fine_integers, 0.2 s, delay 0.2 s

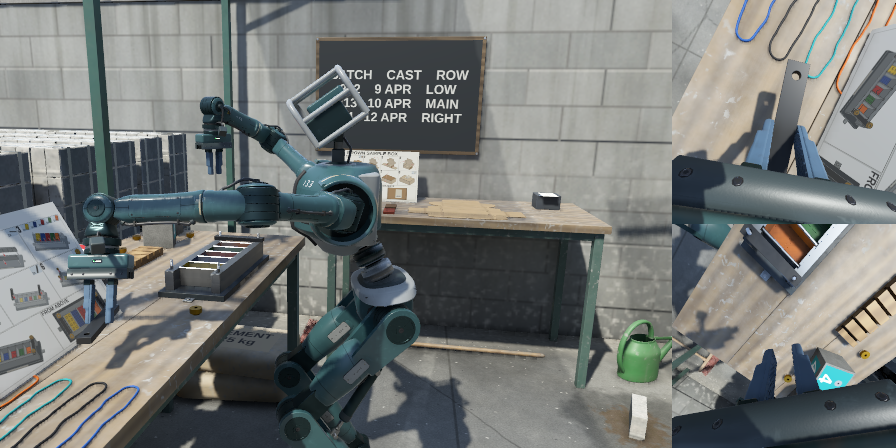R 402 -269 280, 0 0 -100, 79 62 -1, 20. L 564 495 82, 1 33 -94, 100 -5 0, 26. Base. Camera 256 1485 475, -15 -97 -21, -99 15 2
40247,-26918,27982,-13757,-28219,100,2050,56430,49511,8226,-20928,-19865,-3526,2560,0,0,0

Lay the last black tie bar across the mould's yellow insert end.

40207,-26949,27967,-13758,-28224,89,2050,52429,40300,10100,-16705,-23127,-2837,38,0,-4,-1
